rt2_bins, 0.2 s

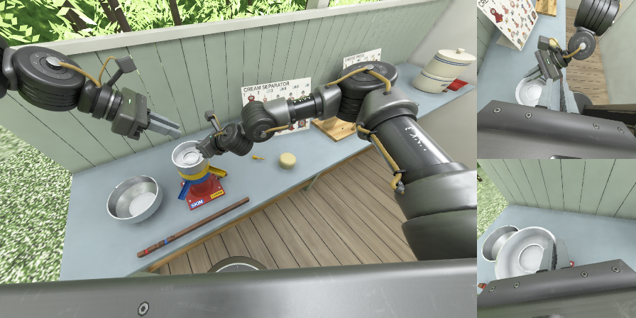R 548 121 1019, 52 64 -57, 79 -61 4, 5. L 443 147 1177, 22 -68 -70, -95 -32 1, 17. Base. Camera 126 -3 1448, 62 -3 -78, -4 -100 0

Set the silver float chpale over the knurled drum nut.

0 129 128 124 132 133 128 254 128 128 128 128 128 128 217 128 128 128
